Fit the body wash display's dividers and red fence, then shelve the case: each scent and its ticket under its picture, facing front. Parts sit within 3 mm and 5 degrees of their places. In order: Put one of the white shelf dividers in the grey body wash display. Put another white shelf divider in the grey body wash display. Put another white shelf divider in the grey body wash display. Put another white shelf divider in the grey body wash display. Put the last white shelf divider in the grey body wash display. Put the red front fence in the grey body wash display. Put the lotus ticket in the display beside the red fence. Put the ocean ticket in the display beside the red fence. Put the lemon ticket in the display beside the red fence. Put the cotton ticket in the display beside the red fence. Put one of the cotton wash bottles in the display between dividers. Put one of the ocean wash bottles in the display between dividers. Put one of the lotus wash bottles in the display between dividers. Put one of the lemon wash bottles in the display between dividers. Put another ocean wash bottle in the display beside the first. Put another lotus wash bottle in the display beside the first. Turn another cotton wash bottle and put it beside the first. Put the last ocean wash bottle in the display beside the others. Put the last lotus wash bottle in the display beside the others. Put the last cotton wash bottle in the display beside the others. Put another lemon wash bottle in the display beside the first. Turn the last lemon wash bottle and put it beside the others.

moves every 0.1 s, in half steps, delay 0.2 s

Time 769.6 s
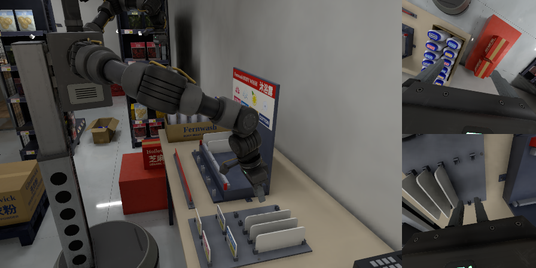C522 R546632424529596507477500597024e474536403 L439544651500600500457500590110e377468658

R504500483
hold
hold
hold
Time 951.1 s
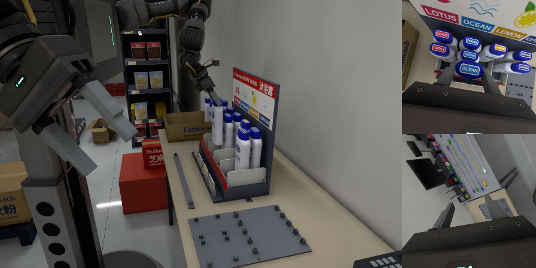C522 R471537321563577486425564516070e372495309 L515577521551585512522500402057e497479557

hold
hold
L500504500
L502514499
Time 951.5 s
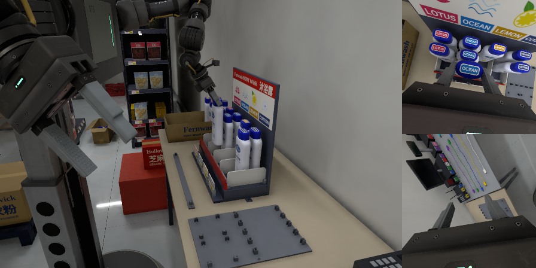C522 R471537321563577486425564516070e372495309 L515577522551586512522500402057e497479557

L503524501
L501532502
L498544501
L498554501
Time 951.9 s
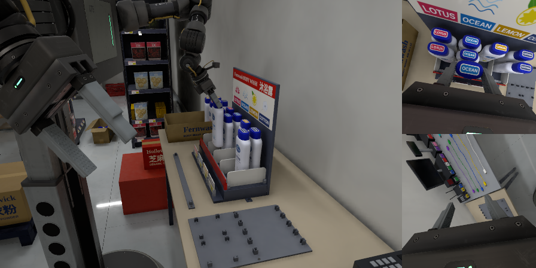C522 R471537321563577486425564516070e372495309 L516581521551585512522500402057e498484558

L500556500
L497552499
L497538499
L497524499
